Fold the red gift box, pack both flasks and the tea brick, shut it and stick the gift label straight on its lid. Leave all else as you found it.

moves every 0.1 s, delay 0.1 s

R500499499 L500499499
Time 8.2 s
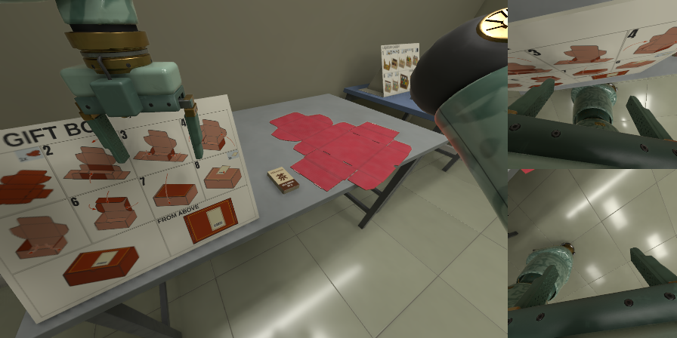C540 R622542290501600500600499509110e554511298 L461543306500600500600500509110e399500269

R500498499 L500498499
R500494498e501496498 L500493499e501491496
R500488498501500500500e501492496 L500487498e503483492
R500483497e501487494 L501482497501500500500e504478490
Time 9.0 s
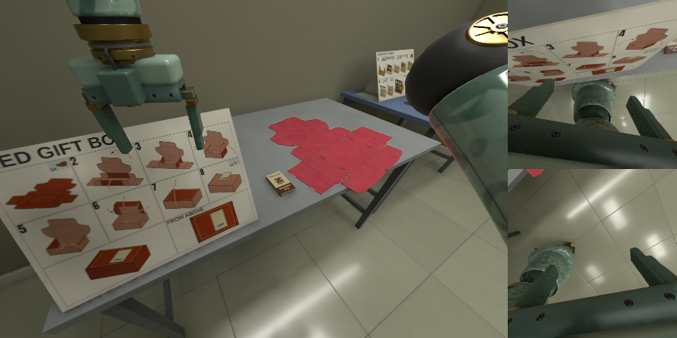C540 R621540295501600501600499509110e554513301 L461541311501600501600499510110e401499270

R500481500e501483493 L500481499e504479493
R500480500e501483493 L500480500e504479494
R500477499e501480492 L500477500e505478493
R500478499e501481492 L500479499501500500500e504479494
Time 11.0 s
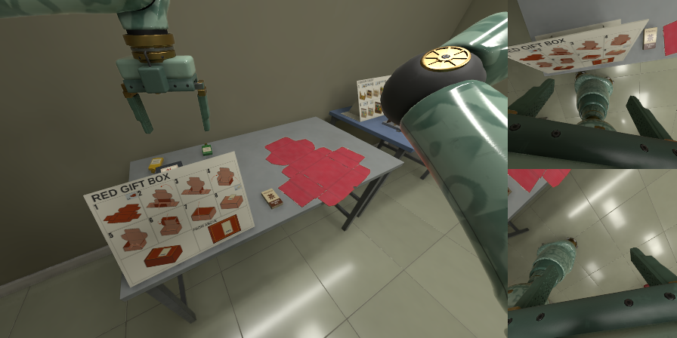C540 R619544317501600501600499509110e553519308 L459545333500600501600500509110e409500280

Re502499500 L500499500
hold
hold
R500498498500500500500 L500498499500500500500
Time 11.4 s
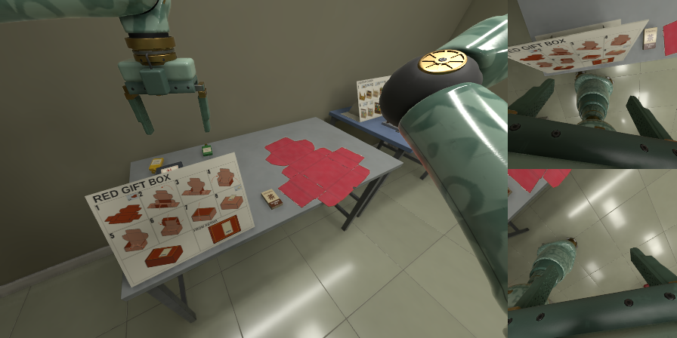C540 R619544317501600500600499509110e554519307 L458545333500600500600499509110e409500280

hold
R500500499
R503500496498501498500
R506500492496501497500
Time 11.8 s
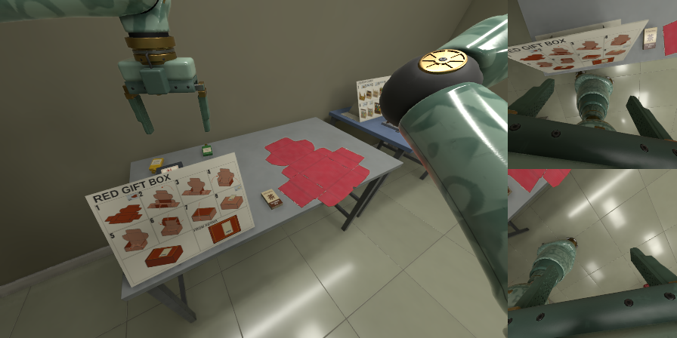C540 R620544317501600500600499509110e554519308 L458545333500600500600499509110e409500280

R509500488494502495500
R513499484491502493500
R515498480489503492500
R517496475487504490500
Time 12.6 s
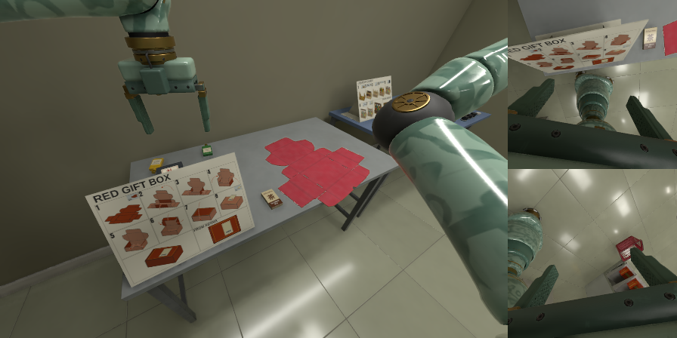C540 R631541301524591467597476505110e558531311 L458545333501600500600499509110e409500281

R512470468474506481500e514534502
R506463471471506480500e515539500
R499457476469506479500e514540497
R490451484467506478500e515541495
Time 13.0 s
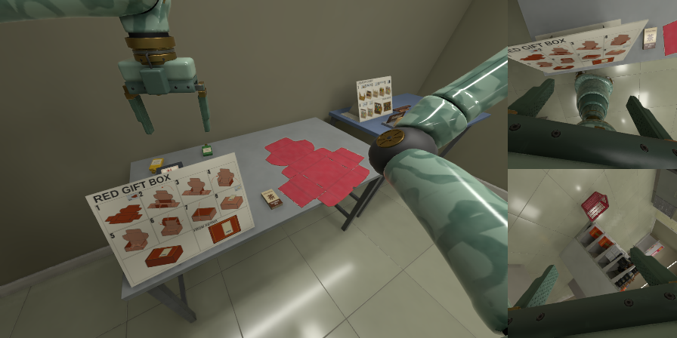C540 R636526286543556429586450513110e563545312 L458545333500600500600499509110e409500281

R480446494464507476500e516545491
R469446507462507474500e517545488
R456449520461508473500e518546483
R443456531460509471500e522546479
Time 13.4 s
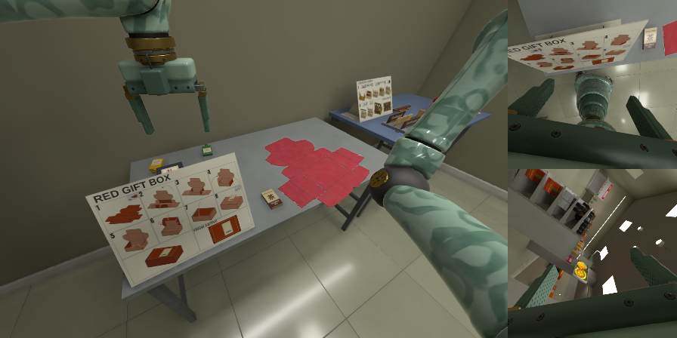C540 R624503286545493411566435538110e570564308 L458545333501600500600499509110e409500281

R431469540460512467500e529545473
R423486540465516462500e541539467
R430503525476517461500e552524464
R447513504489516462500e556507465
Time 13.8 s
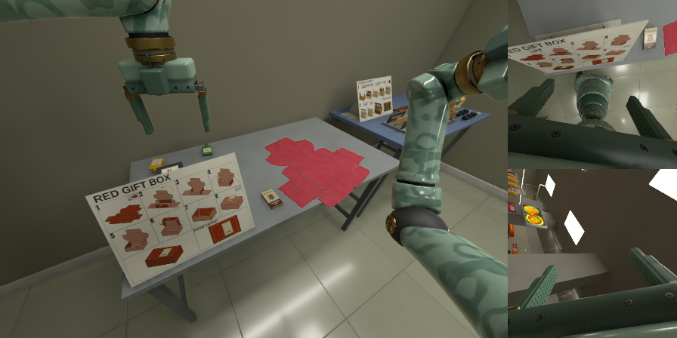C540 R594493302507433426542434563110e582582297 L458545333501600500600499509110e409500280

R463515488498514464500e556492468
R472514483502511466500e554482470
R472511489499511469500e552473470
R464506510492515477500e545468472
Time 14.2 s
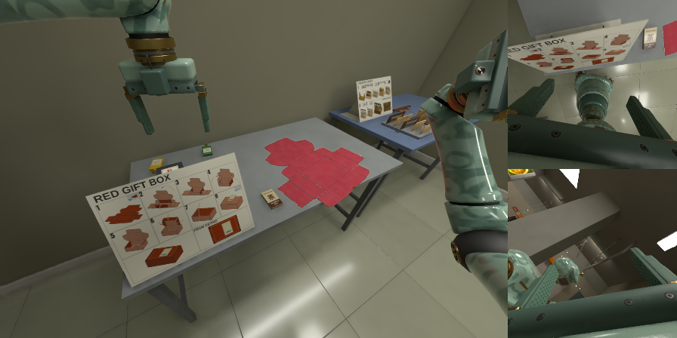C540 R577500299458439433515422561110e606581283 L458545333501600500600499509110e409500281

R458503536484521489500e533470478
R460503555479525498500e520477486
R466509566477527501500e512484491
R471520572476529500500e509487494
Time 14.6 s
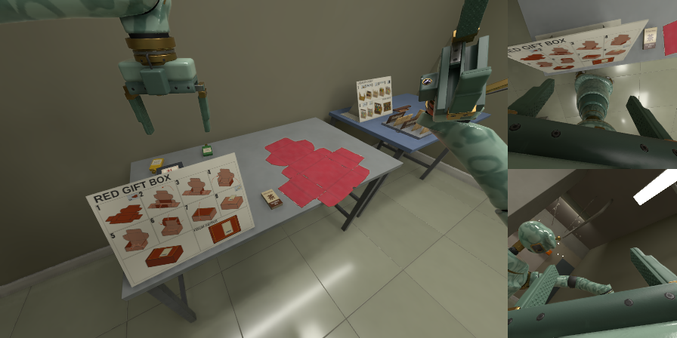C540 R560503317433433467526438574110e620570274 L458545333500600500600499509110e409500281

R477534574475530496500e508489494
R482548574472530492500e508490493
R488559570471529488500e507490494
R492569563469525486500e505491496
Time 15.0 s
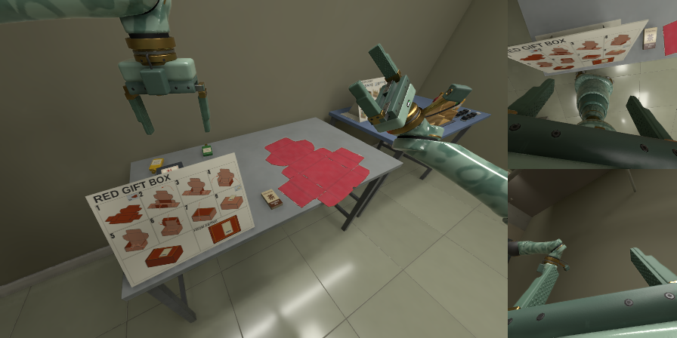C540 R551521349426438525555464575110e623565271 L458545333500600500600500509110e409500281

R495572552468521486500e503492499
R494571541466516487500e501492502
R490566531464511491500e498493507
R483557520463507495500e495493511
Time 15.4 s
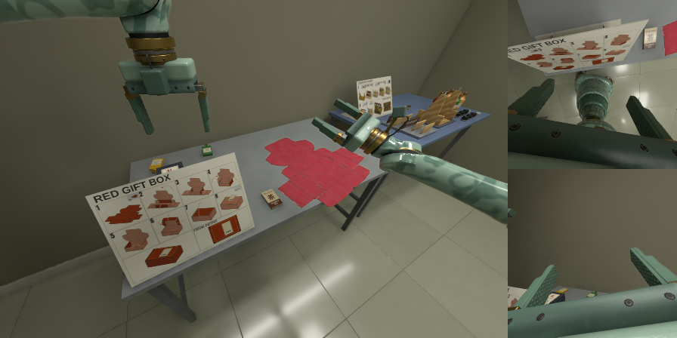C540 R548553370430477567571486569110e624562271 L458545333500600500600500509110e409500281

R475548510462504497500
R469538500462502499500
R466530491463501500500
R465525484465500500500
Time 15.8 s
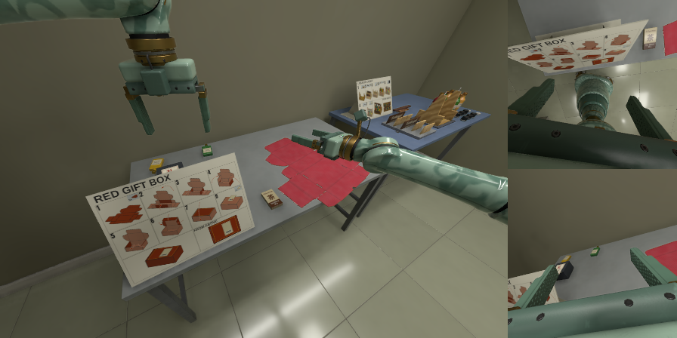C540 R537573373433520572574523563110e621559278 L458545333500600500600500509110e409500281

R465521477466500498500
R469518471468500495500e485481521
R474516466470500492500e486477519
R481514464472500490500e487479516
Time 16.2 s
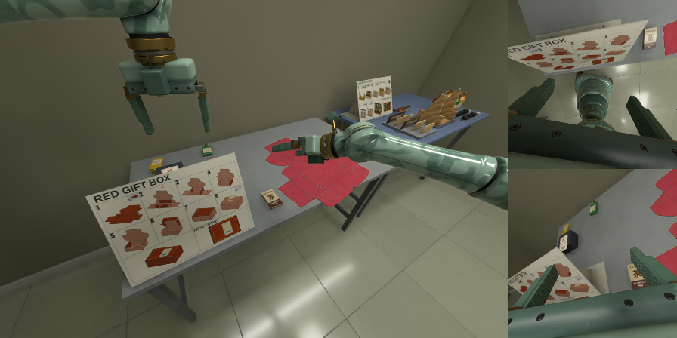C540 R524582364435551556576546546110e615553286 L458545333500600500600500509110e409500281

R487512464475500488500e486480515
R493510464478501487500e486479513
R499507465481501486500
R503504466483501485500
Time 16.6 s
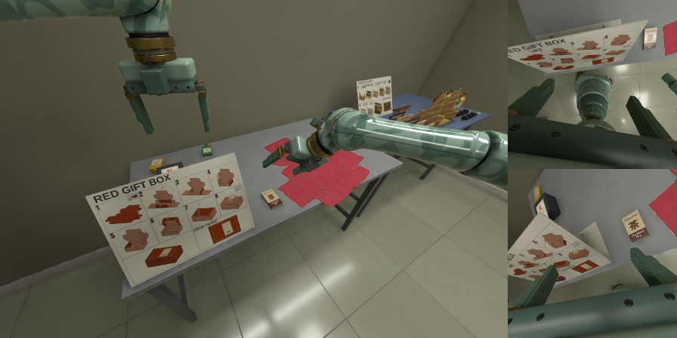C540 R519588346449581529586545525110e609543293 L458545333500600500600500509110e409500280

R507503469485501484500
R510501473488502484500
R511499476490502485500
R512497478492501486500
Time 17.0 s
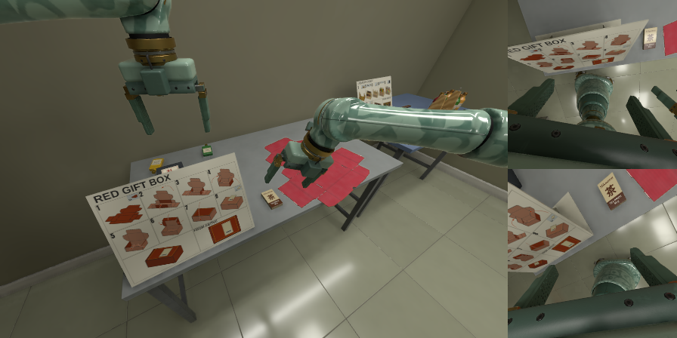C540 R522589333471595512595528514110e605535296 L458545333500600500600500509110e409500281

R512497482493501487500
R511496485494501489500
R510496488496501490500e494491502
R509496490497501491500e495493501
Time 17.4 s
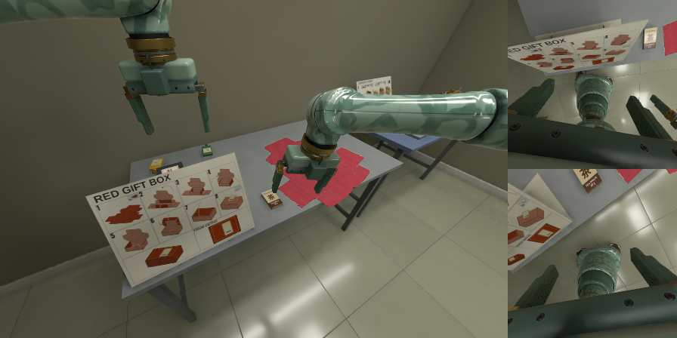C540 R528587326489599503599511510110e601527297 L458545333500600500600500509110e409500281

R508496492498500493500e495493501
R506497494498500495500e498495500
R504498496499500497500
R502499498500500498500
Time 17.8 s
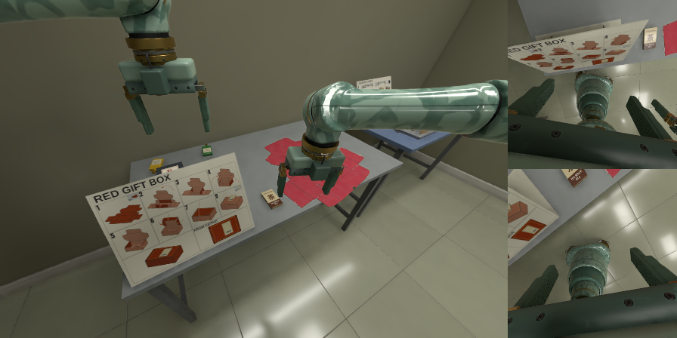C540 R531586323499600500600501510110e599524298 L458545333500600500600499509110e409500281

hold
R500499499
hold
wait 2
B501496501
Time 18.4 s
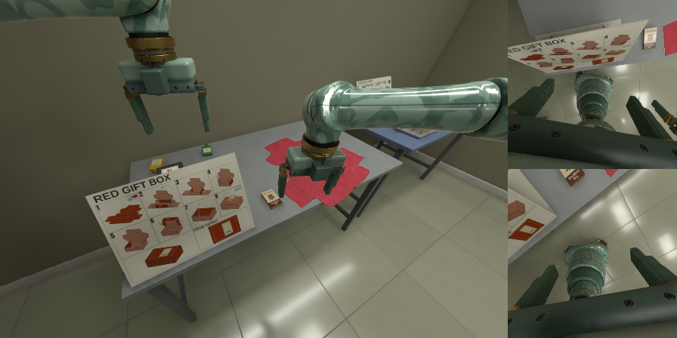C540 R531585322500600500600500510110e599524297 L458545333500600500600499509110e409500281

B503491503
B506485504
B508480506
B509475508
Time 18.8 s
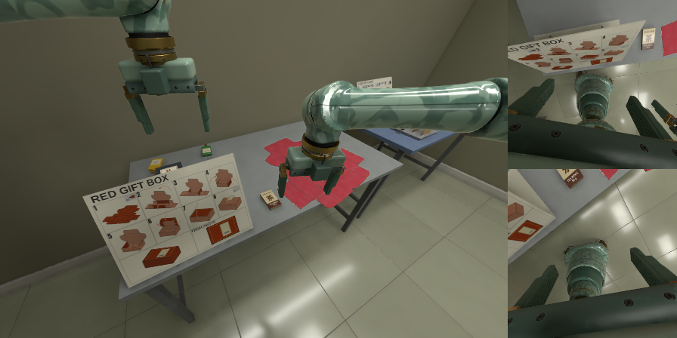C540 R531585322500600500600500510110e599524298 L459545333501600500600499509110e409500281

B511469509
B513464510
B515460512
B517456513
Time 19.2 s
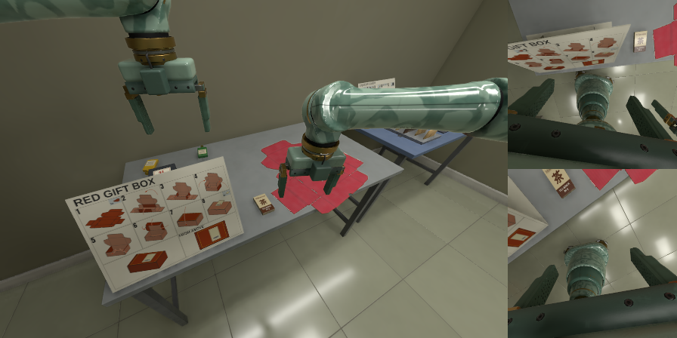C540 R531585322500600500600500510110e599524298 L459545333501600500600499509110e409500281

B518451514
B519448515
B521445516
B522442517
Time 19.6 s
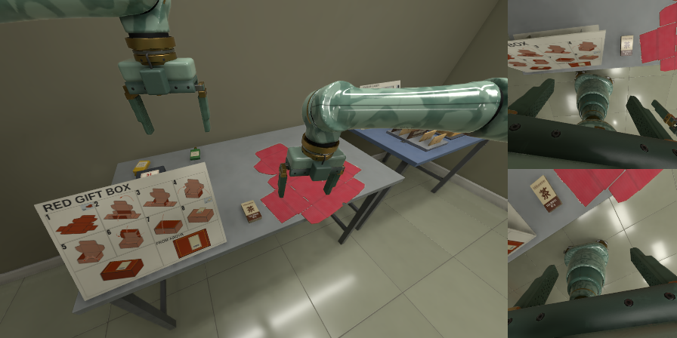C540 R531585322500600500600500510110e599524298 L459545333501600500600499509110e409500281

B523439518
B524437519
B524435519
B525434519
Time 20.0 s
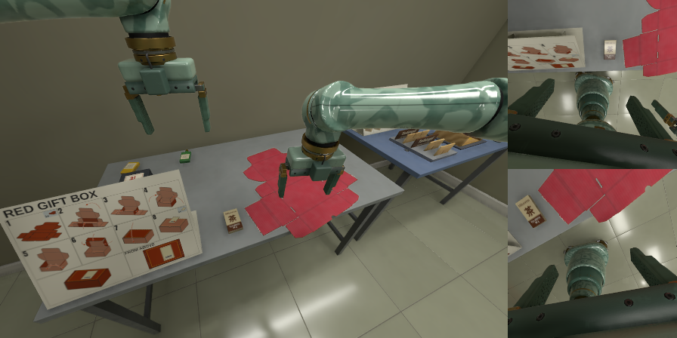C540 R531585322500600500600500510110e602524300 L459545333501600500600499509110e412500282

B525432520
B526432520
B525433519
B525433519
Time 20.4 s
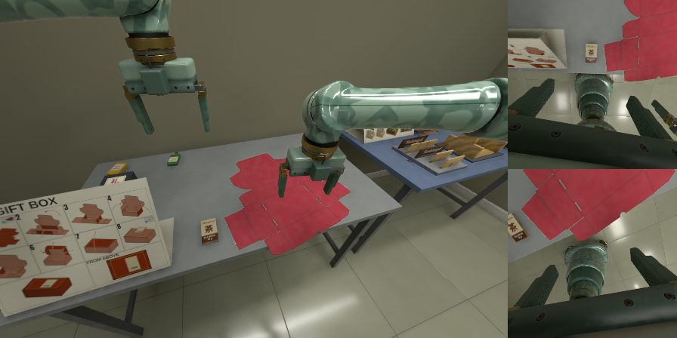C540 R531585322500600500600500510110e599524298 L458545333500600500600500509110e409500281

B525434520
B525436519
B523438518
B522441517
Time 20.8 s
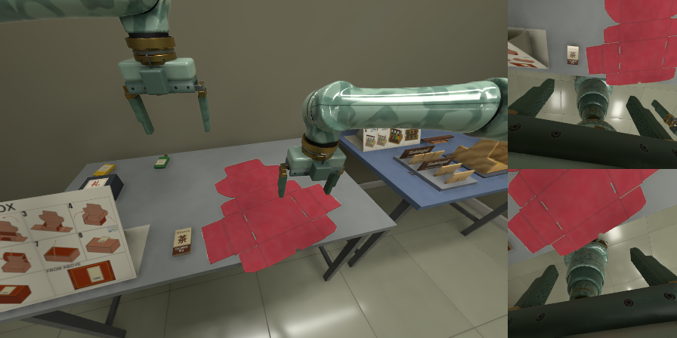C540 R531585322500600500600500510110e599524298 L458545333500600500600500509110e409500281

B522443517
B520446516
B519449515
B518453514
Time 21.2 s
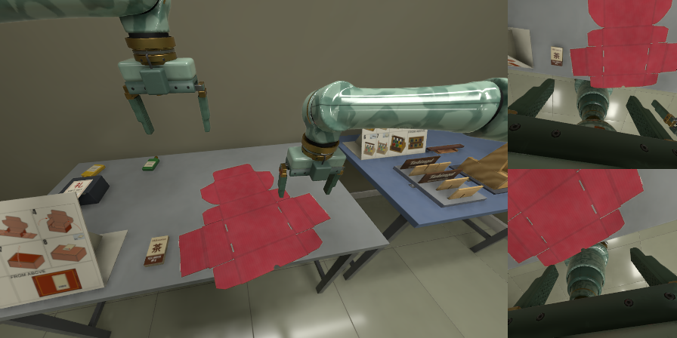C540 R531585322500600500600500510110e601524299 L458545333500600500600500509110e411500281

B516457512
B514462511
B512467510
B510472508
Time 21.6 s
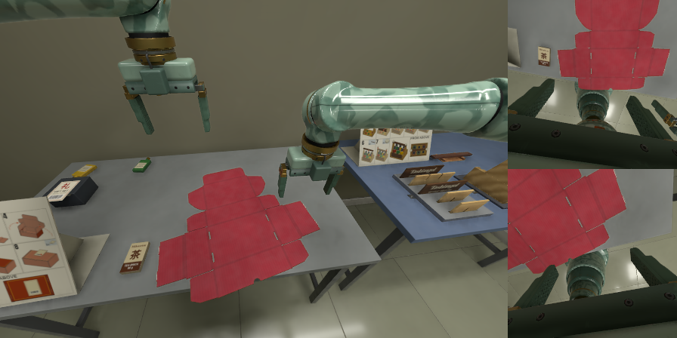C540 R531585322500600500600500510110e599524297 L458545333500600500600500509110e409500280

B508477507
B507482505
B505488504
B502494502
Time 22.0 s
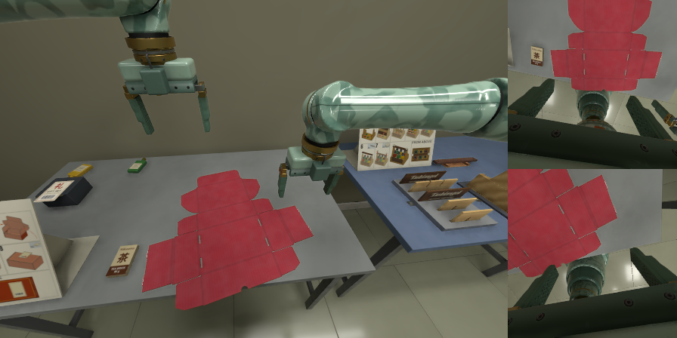C540 R531585322500600500600500510110e599524297 L458545333500600500600500509110e409500281

hold
hold
hold
hold
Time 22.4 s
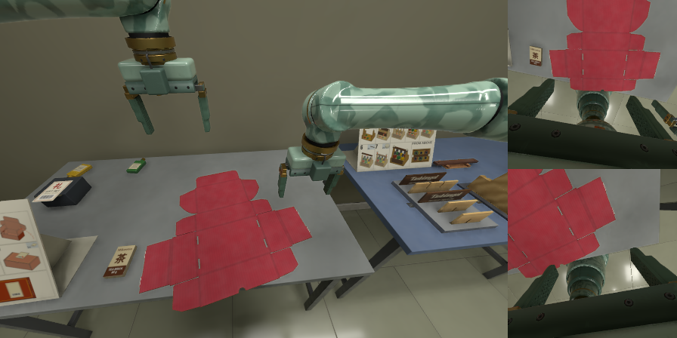C540 R531585322500600500600500510110e599524298 L458545333500600500600500509110e409500281

R499515494500497500473 L497515494500498500484
R497532488500494500460 L493532486500497500469
R495542485500494500460 L489543482500497500500
R495547483500494500460 L488548481500496500484
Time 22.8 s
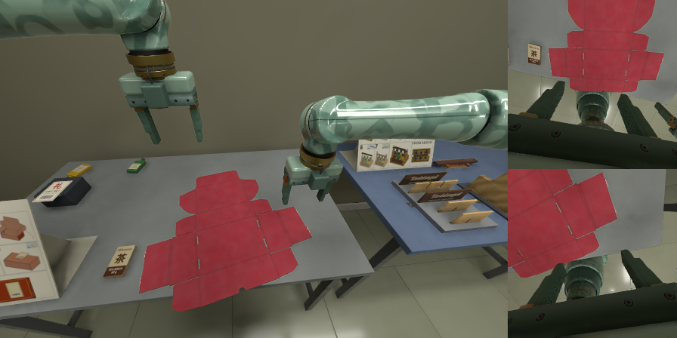C540 R531592320500600500599500514070e599528299 L457552330500600500599500512079e405503280

R496550482500493500468 L489552478500496500500
R496549482500493500469 L488556476500496500484
R496544484500494500500 L487559475500496500500
R497535487500494501500 L486559475500497500485
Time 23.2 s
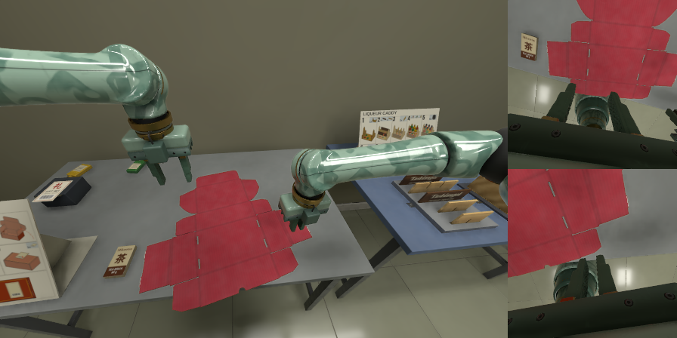C540 R529612313500600500597500523014e597541301 L452572323500600501598500517050e393513278

R498520492 L486559476499497500500
R500506497 L487558476499496500484
L488554477500496500500
L489550479500496500484
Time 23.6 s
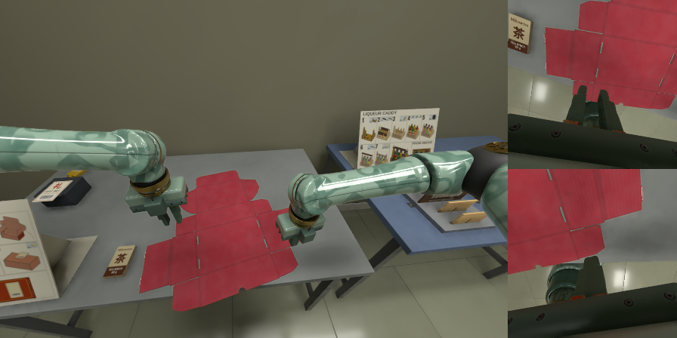C540 R528624309500600500595501530000e597547302 L446599312500600500597500523019e385526277

L490544482500496500500
L492535485500497500500
L496519491
hold
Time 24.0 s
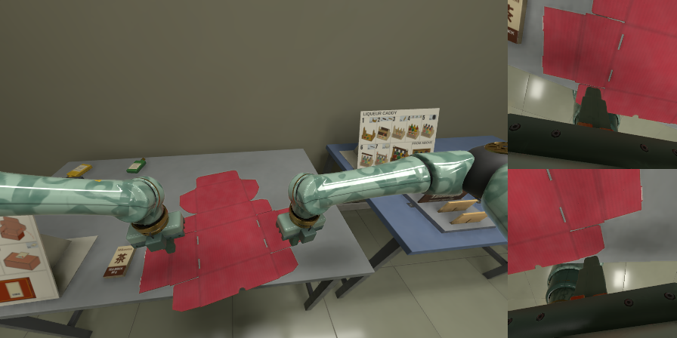C540 R528624309499600500596501530000e597547302 L441622303500600500596500529000e381538276

L500499500
L500499500
R500504499 L500504500
R501525499 L501524500500499500500
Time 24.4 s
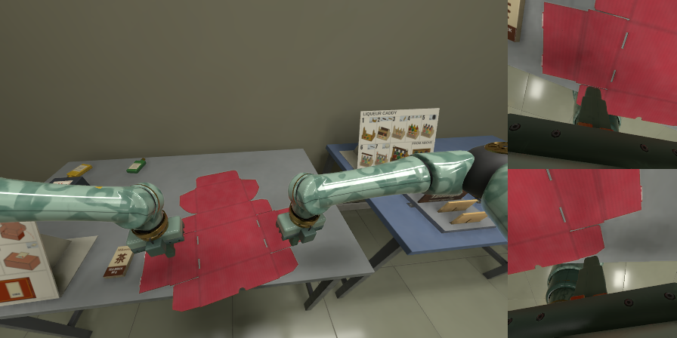C540 R528624309499600500596501530000e597547302 L441624302500600500596500529000e381538275

R502548498 L502545499
R502558498 L502554499
R502557498501499500500 L502553499
R502542498 L501539499
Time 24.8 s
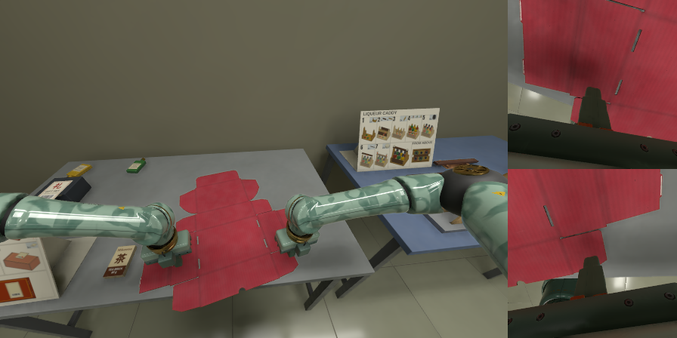C540 R528642308500600499596501529000e595559301 L441641302500600499595501530000e384549278

R501524499 L500524499
R500511499500500500500 L500511499
R500508500 L500506500
R501508500499502500500 L501506505500502499500
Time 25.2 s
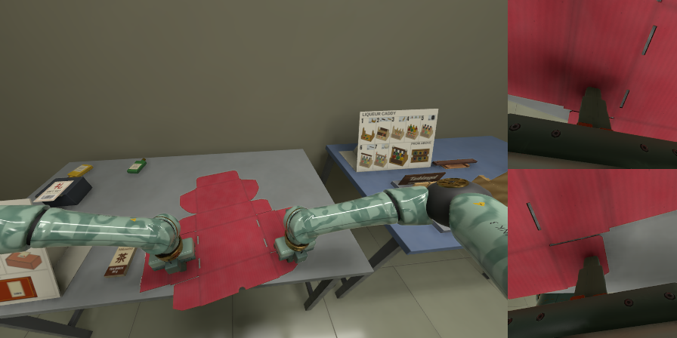C540 R529653309500600501595500530000e593566301 L442652303500600500595500530000e386556281

R502508501500504500500 L501506512500504500500
R503508502500506500500 L502506521500505500500
R504508503499507500500 L503507526500506500500
R504508504499508500500 L504507529500507500500
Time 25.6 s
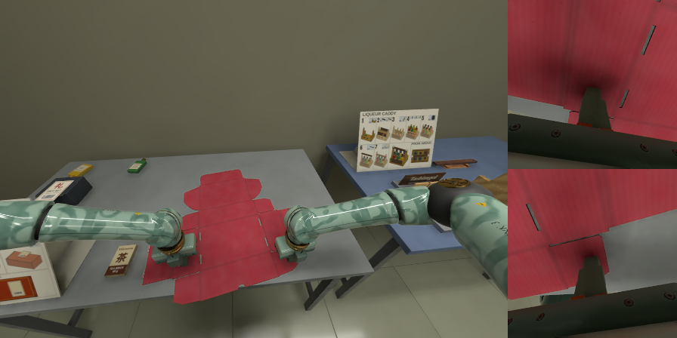C540 R529653309500600501597500526000e594566301 L442651307500600500597500525000e388556282

R504508505500508500500 L505507530500508500500
R504508505500507500500 L504507529500508499500
R504508505500507500500 L504507528500507499500
R503508505500506500500 L504507524500506500500
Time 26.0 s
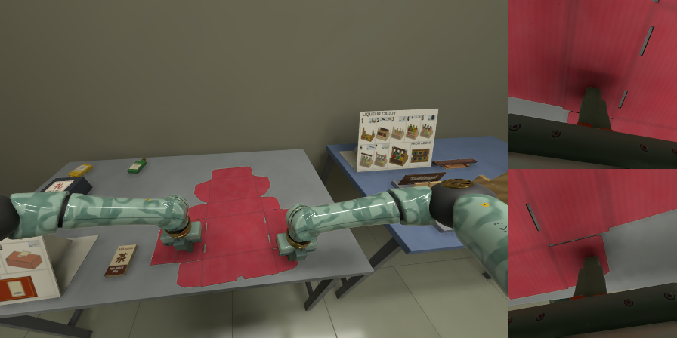C540 R530652310500600500599500513000e594566300 L444651320500600499599500513000e393557286

R503508505500504500500 L503507519501504500500
R503508504500502499500 L502507512501502500500
R502506503 L501505506500501500500
R502494503 L501493504
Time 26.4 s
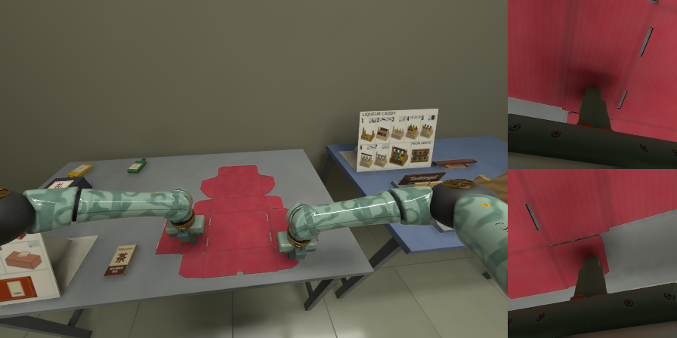C540 R531652311500600500600500508000e595566300 L445651325500600500600500508000e397558288

R502481502 L500480503
R501482500 L500481501
R500492498 L500492498
hold
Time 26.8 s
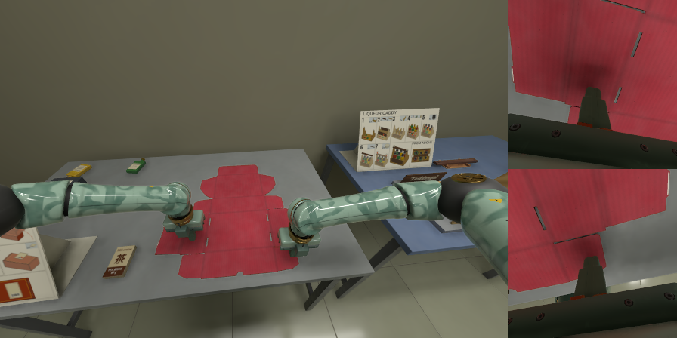C540 R531647311500600500600500508000e596562300 L445645325500600500600500507000e395554287

hold
R487499493500478500500 L513496513500500500540
R473498483501456500500 L527492526500500500540e530498518
R464497478501450500500 L536491535500499500540
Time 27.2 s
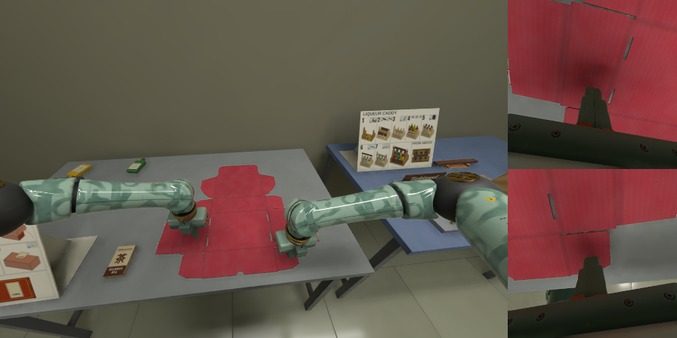C540 R529647309500600500598500522000e594562300 L447645328500600500600500507000e397554288

R459497476500449500500 L538494538500499500540
R457498474500449500500 L530510529500500500540
R459501474500449500500 L519524518501500500532
R467511480500449500500 L509523509
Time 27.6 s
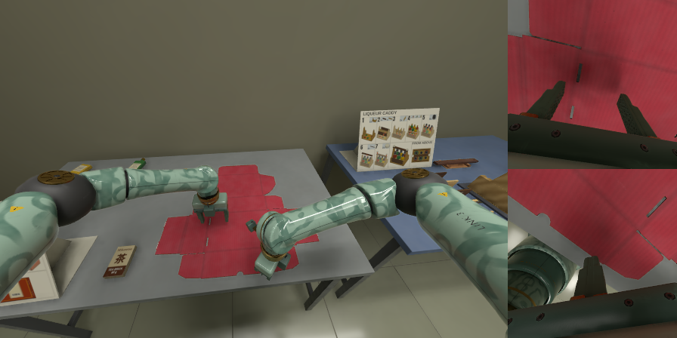C540 R509646298500600500546500589000e579565306 L463646343500600499600500508093e416557296

R478519487501453500500 L503515503
R490519493501471500500 L500511500
R497515497500490500500 L499510499
R500508500 L499510499
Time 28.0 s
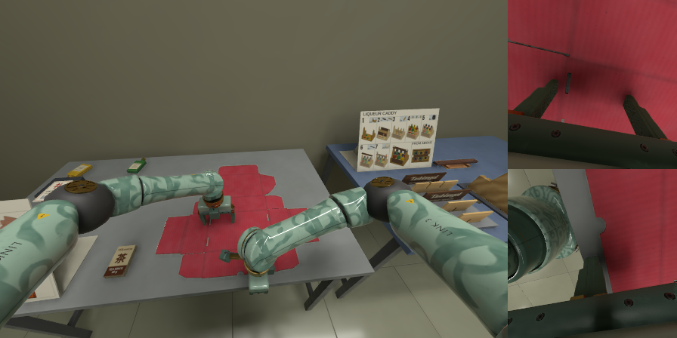C540 R501653293500600500491500600000e567571307 L464651345501600500600499508099e422563297

hold
R500505501
hold
L499511499
R500504505
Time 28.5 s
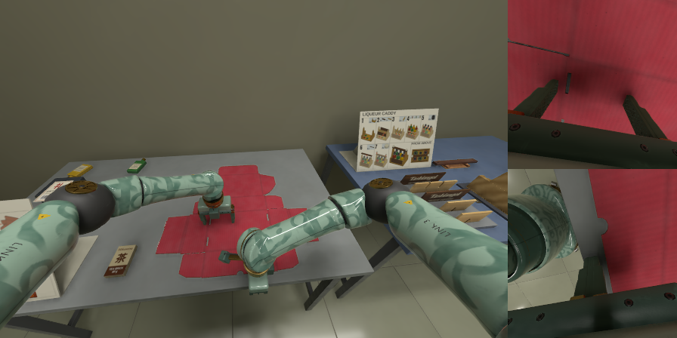C540 R501653294501600500491500600000e566572307 L464651346501600501600499508099e422564297

R500502510 L499512499
R500501515
R499500515
R500497510
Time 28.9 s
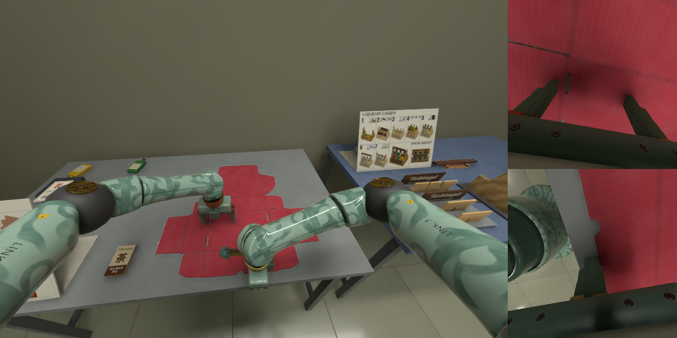C540 R501653297501600500491501600000e567571307 L464651346501600501600499508099e422564297

R499495508
R499493507
R499491506
R498489507
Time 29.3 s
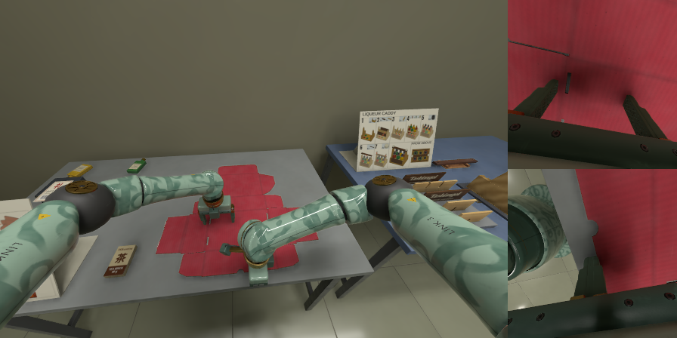C540 R501651297501600499491501600000e567570307 L464651346501600501600499509099e422564297

R498487507
R498484509
R498482511
R498481514
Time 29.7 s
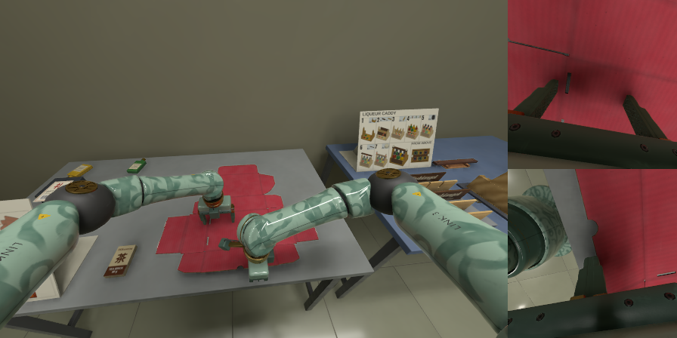C540 R501646299501600499491501600000e567566309 L464651346501600501600499509099e422564297

R498482516
R497484519
R497485521
R497489522
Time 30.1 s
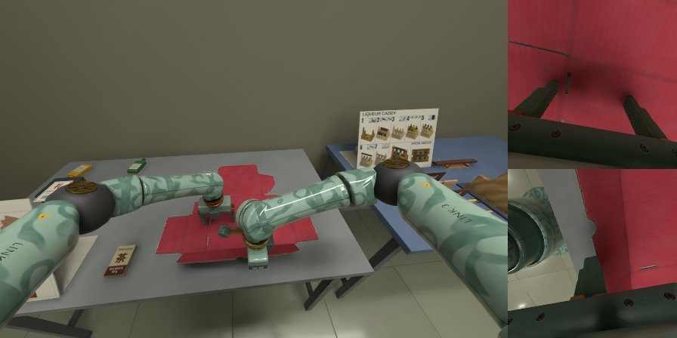C540 R501638304501600499491501600000e568561310 L464651346501600501600499509099e422564297

R497493522
R497502523
R498510524
R499511524
